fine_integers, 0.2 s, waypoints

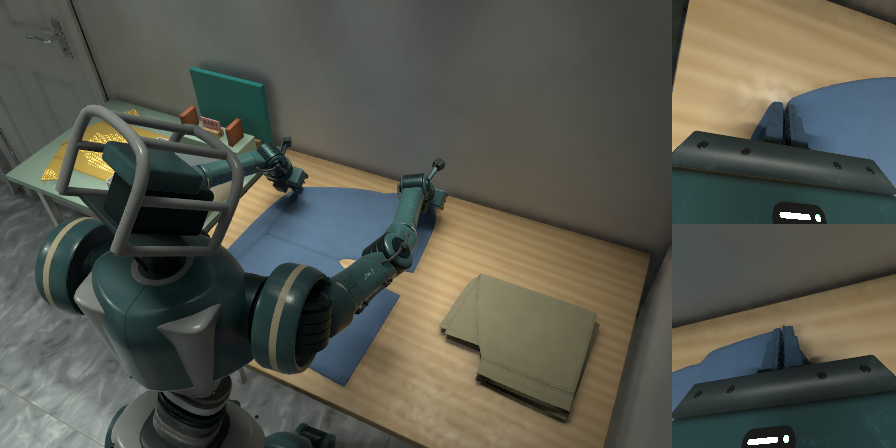R 758 -298 818, 64 -9 -76, -16 -99 -1, 4. L 706 86 819, 47 -8 -88, -15 -99 1, 5. Base. Camera -497 -535 1958, 66 28 -69, 33 -94 -6
75753,-29812,81784,28984,-2398,10715,418,70606,8600,81862,29938,-2263,7506,549,0,0,0

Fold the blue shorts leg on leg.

75684,-29568,81095,29068,-2414,10564,462,70554,8374,81367,29954,-2268,7362,445,7,-9,0
